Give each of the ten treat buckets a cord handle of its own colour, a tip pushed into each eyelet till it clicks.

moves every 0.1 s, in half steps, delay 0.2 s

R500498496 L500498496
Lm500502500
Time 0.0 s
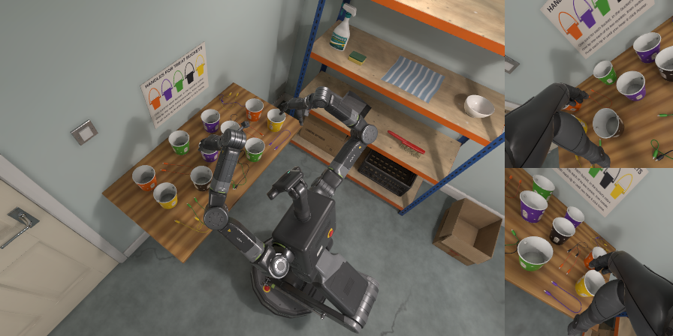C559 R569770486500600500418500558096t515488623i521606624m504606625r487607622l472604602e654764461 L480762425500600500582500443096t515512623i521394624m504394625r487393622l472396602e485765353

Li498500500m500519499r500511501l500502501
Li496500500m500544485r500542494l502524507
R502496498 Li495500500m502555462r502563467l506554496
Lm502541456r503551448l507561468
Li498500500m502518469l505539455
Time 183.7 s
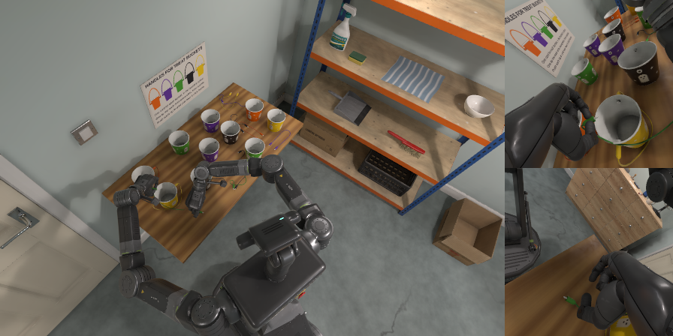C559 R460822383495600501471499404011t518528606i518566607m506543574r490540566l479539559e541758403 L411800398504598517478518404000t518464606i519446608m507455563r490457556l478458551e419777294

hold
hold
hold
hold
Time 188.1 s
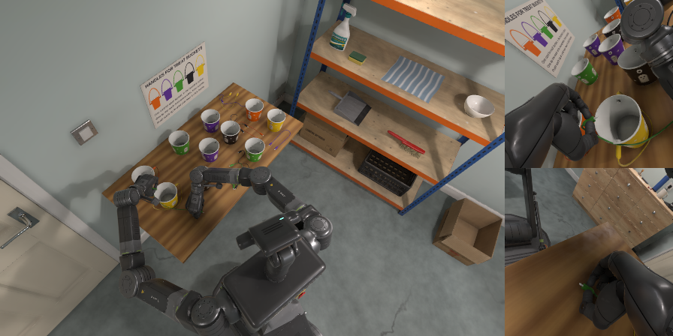C559 R459839387505600499473500404000t518535606i519555607m507544573r490540564l479539558e531768394 L411800398504598517478518404000t518465606i519446608m507455563r490457556l478458551e419777294

Ri501496498m500500497l501501498
Rt501504499m500500497r500500497l500501498
Rm500500497r500501498
Rt501505498i501495497m500500497l500501499
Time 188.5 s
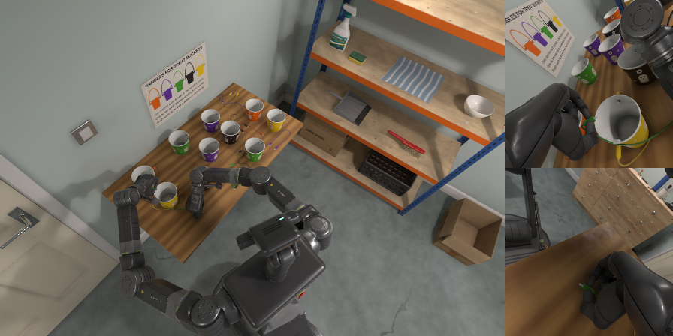C559 R459839386505600499473500404000t517535606i519555608m507544569r490540561l479539555e531768394 L411800398504598517478518404000t518465606i519446608m507455563r490457556l478458551e419777294

R502494500t501510495i502491494m500501498r499501499l500501499
R502492500t501514493i502487492m500501498r499501499l500501499e494490500
R502484500t501514492m500501498r499501498l500501498
R502476498i500486491r500501498 L502494498
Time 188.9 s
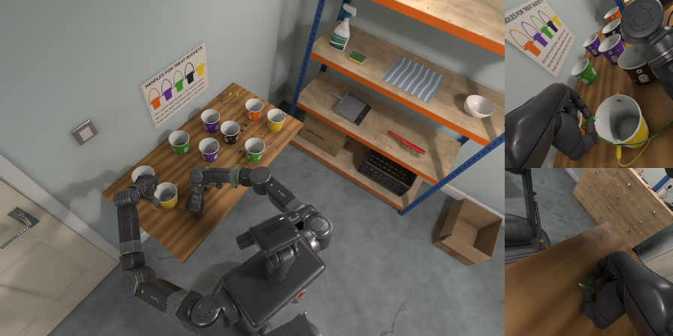C559 R459839387505600499473500404000t518536606i521555608m507544565r490541559l479541553e531767394 L411800398504598517478518404000t518465606i519446608m507455563r490457556l478458551e419777294

R504458498 L504486498500498500500
R504440500m500500499r500501499l500500499 L504476500
R504416500 L504464500498496498500
R502400500e510446518 L502456500498494498500
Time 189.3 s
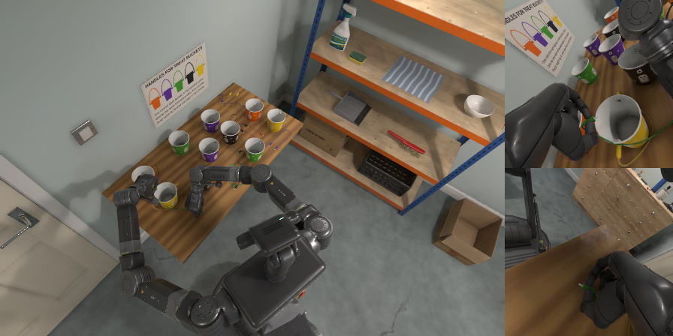C559 R459833386505600499473500404000t517536606i520555608m507545564r490542557l478542551e532763397 L411798397504598517478518404000t518465606i519446608m507455563r490457556l478458551e419776294

R502386500e508438518 L502450500498492498500
R504384500e508438514 L502448498498492498500
R504390500500504498500e508444512 L504450498498492498500
R504396504498508500500e510448510 L506452498498492498500
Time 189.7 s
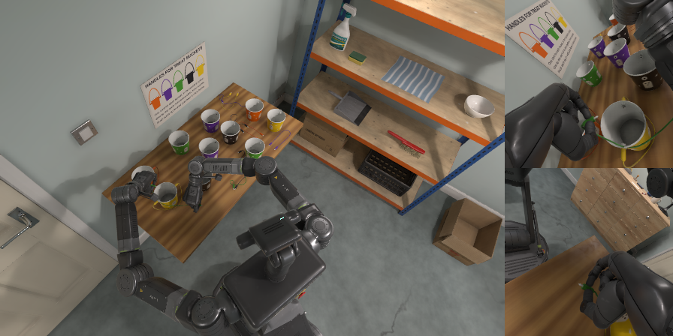C559 R459813387504600499473500404000t517536606i520555608m507545563r490542556l478542551e535751401 L411790397504599516483517403000t518465606i519446608m507455563r490457556l478458551e417772296

R504418510496514502500 L508466494496492496500
R504434518496522504500 L510472492498492496500
R506460524496530506500 L514484490498492498500
R506472526494536508500 L518490488498492498500
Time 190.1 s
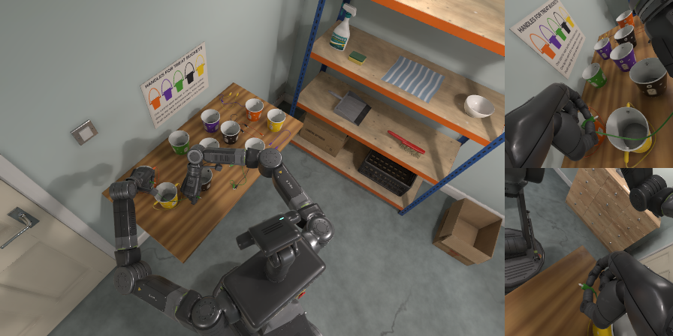C559 R459796387504600498469499405000t517536606i520555608m507545563r490542556l478542551e538744403 L411783397506599515488515402000t518465606i519446608m507455562r490457556l478458551e417769296

R509480530494538508500 L518494486496492496500
R509482530494540508500t503514493e552494519 L516494486496490496500
R507482530494540508500e550492517 L516494486498490496500
R506482528492540508500e550494515 L518494486498492498500e494498488
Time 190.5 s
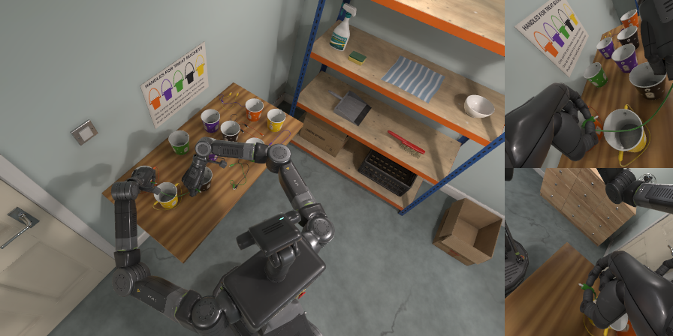C559 R460790393499600494448494415000t517536606i520555608m507545563r490542556l478542551e546742407 L414781395507599513494514401000t518465606i519446608m507455562r490457556l478458551e416769295

R506482528492540508500 L516496484498492498500
R506482528494540508500 L516492486498492498500
R507482530494540510500 L516494486498492496500
R506482528494538510500 L518494486496492496500
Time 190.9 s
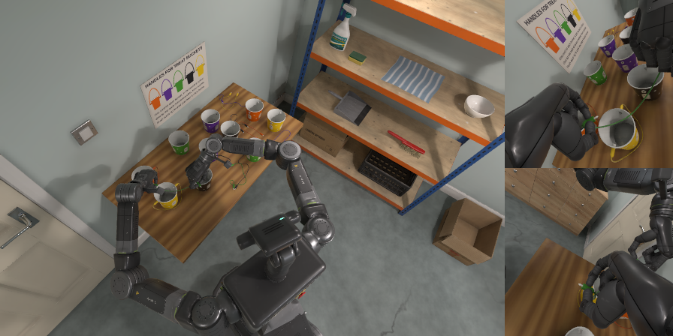C559 R461786399490599490425486435000t518536606i520554608m507545563r490542556l478542551e559741410 L417780392508599512501512401000t518465606i519446608m507455562r490457556l478458551e415769291

R508482528494538508500 L516494484496490496500
R506482528494540508500e542478503 L516496484498490496500
R506482528494540508500e536478503 L516496484498490496500
R506482528494540508500e534478501 L518494486498492498500
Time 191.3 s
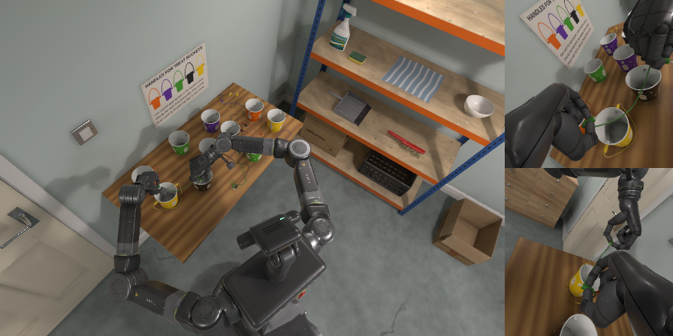C559 R461784404483598490413480455000t518537606i520555609m507545563r490542556l478542551e566740412 L420779389510599511506510401000t518465606i519446608m507455562r490457556l478458551e414769290

R512486528494540508500e540476499 L522496490496492498500
R519480530496538508500e542468497 L528492496498490498500
R535488529494538508500 L542498505496490496500
R547490531494540508500 L556496515496490496500
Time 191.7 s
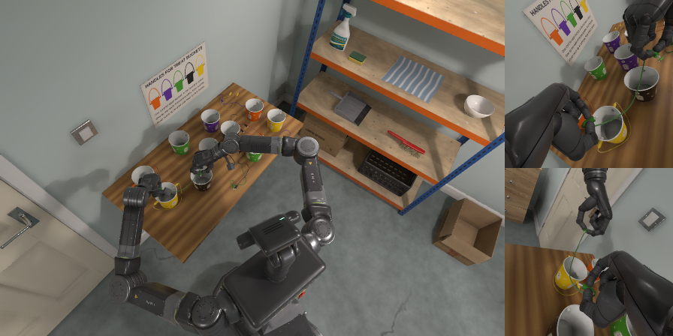C559 R462780410475597492405474482000t518536606i520555609m507545563r490542556l478542551e574735412 L423778387511599510513509401000t518465606i519446608m507455562r490457556l478458551e414770289

R561492533494540508500 L568494527496490496500
R571494533494540508500 L579496533498488496500
R577496533494540508500e574460479 L585496537498488496500
R577494531494540508500e572478479 L585494537498488496500
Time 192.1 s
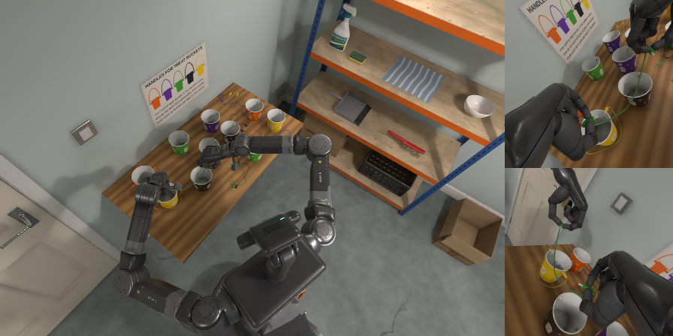C559 R470778417468595496405469508000t518536606i520555609m507545563r490542556l478542551e585728410 L433778389513599508520506402000t518465606i519446608m507455562r490457556l478458551e416770294

R575494531494540506500 L585496537496488496500
R573496531492540506500 L581498537496488496500
R564494529494536506500 L575496535498490496500
R556494525496530506500 L562496527498490498500
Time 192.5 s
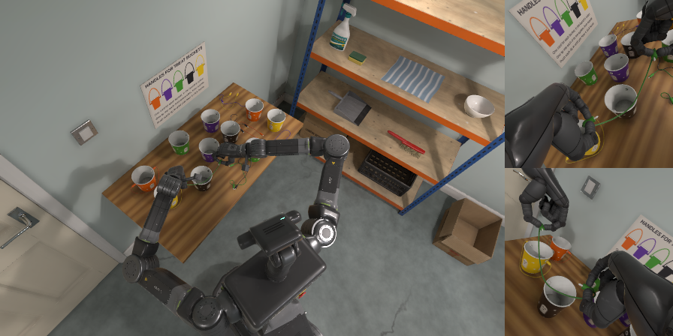C559 R485778424463593502413464534000t518536607i520555609m507545563r490542556l478542551e600725406 L450778397515599507528503404000t518465606i519446608m507455562r490457556l478458551e422770306

R540496517498522504500 L544496517498494498500
R526496510498514502500 L528498510500496498500
L512498504
R502498498500502500500
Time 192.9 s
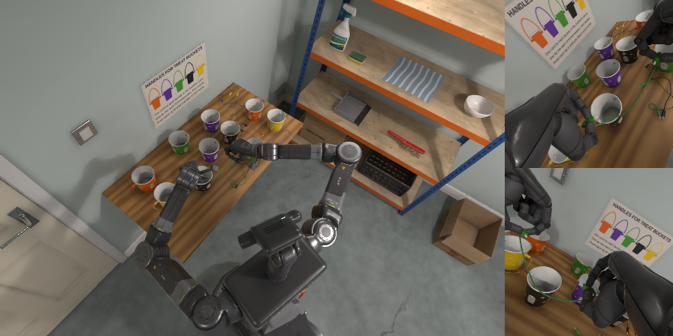C559 R497777430459591507425462554000t518536607i520555609m507545563r490542556l478542551e613732403 L463778403517598506535500406000t518465606i519446608m507455562r490457556l478458551e430769317

hold
Rt502513493i502486490
hold
hold
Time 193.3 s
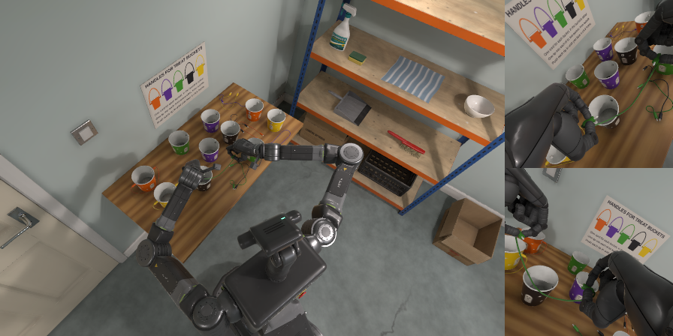C559 R498777430459591507426462556000t518536607i520555608m507545563r490542556l478542551e613732403 L464778404517598507535500406000t518465606i519446608m507455562r490457556l478458551e431769317

hold
R498498494 L498498496
L498498494
hold
